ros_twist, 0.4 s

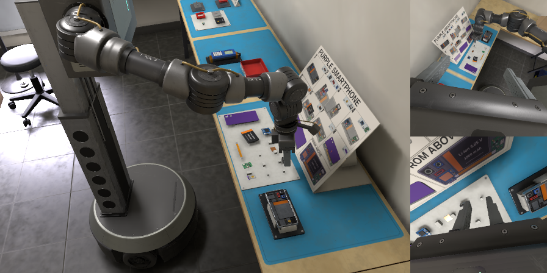R 648 -342 57, 9 -9 -99, -13 -99 8, 30. L 395 69 603, 38 -65 -66, -89 -46 -6, 110. Base. Camera 459 -1164 958, -6 72 -69, 100 1 -7

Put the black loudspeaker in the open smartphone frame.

right_twist: {linear: {x: 0.007, y: 0.079, z: -0.031}, angular: {x: 0.16, y: 0.19, z: 0.41}}
right_gripper: {position: 0.030}
left_twist: {linear: {x: 0.000, y: 0.000, z: 0.000}, angular: {x: 0.00, y: 0.00, z: 0.00}}
left_gripper: {position: 0.110}
cmd_vel: {linear: {x: 0.000, y: 0.000}, angular: {z: 0.000}}
